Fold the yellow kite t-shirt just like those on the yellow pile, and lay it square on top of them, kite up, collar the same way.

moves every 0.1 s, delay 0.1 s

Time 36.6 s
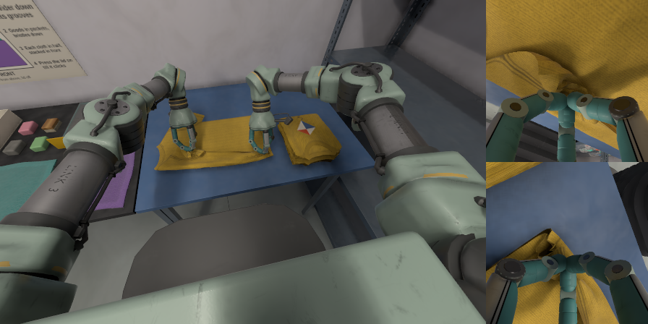C555 R519631354510589456424478439000t500492643i505503642m493505642e564557335 L450630357509589455530540586000t500508643i506496643m496497642e436563314 E488554

R500496497502500501500 L501491490502500500500
R501494496503500501500 L501486487503500500500
R501494495504500501500 L502484485504500500500
R501493494504500501500 L503482484504500501500
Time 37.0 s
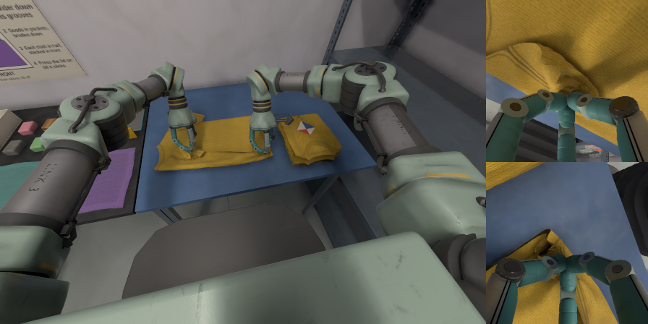C555 R519630353509590457424478439000t500492643i505503642m493505642e566556335 L450629356509590456530539587000t500508643i506496643m496497642e429560313 E488554

R501493494504500501500 L503481484505500501500
R501492494505500501500 L504480483505500501500
R501492493505500501500 L504479482505500501500
R501492492505500501500 L504479480505500501500e475492491
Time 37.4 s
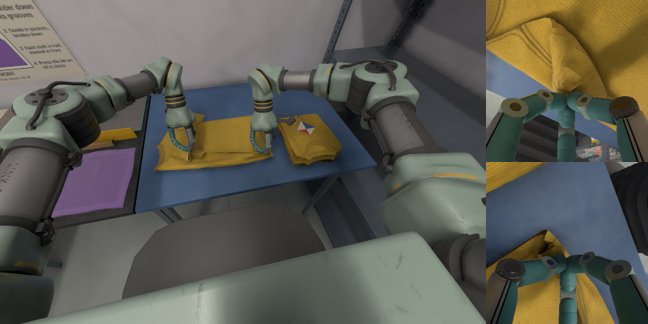C555 R520628352508592462425481437000t500492643i505503642m493505642e570555335 L451623351508592462530534589000t500508643i506496643m496497642e417555311 E488554

R502492492505500501500 L504479478505500501500e476495491
R502492491506500502500 L505480477506500501500e476494490
R502493491506500502500 L505481475506500501500e478494490
R502493490506500501500 L506482473506500501500e479494491
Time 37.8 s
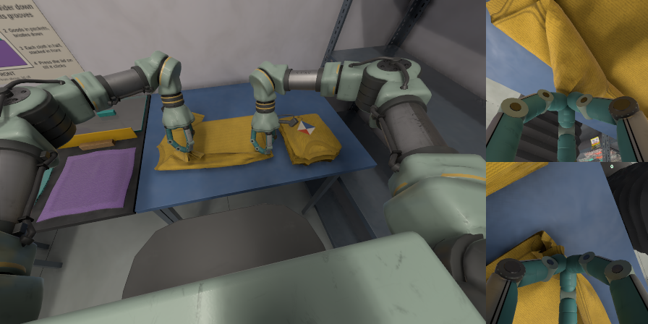C555 R520626350507594467425483436000t500492643i505503642m493505642e574554334 L452617345507594468530529591000t500508643i506496643m496497642e408553307 E488554

R502494490506500501500 L507484472506500501500e480496490
R502494489506500501500 L507488470506500501500e482498491
R502496488506500502500 L507491469506500501500e483501491
R502497488506500502500e509502497 L507495468506500501500e484505491
